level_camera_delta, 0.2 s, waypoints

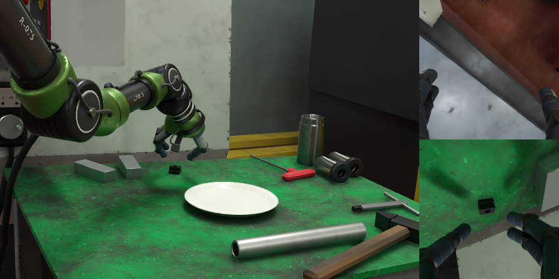R -56 406 1424, -14 77 62, -98 -20 2, 46, tips 0 -33 145, 12 31 147, -12 31 147. L -742 521 1542, 0 100 0, -59 0 -81, 126, tips 0 75 145, 12 -74 147, -12 -74 147. Camera 1266, 1 25 97, 100 -5 0

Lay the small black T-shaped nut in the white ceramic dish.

R499500503501500501479t500516496i500488497m500488497 L500500500
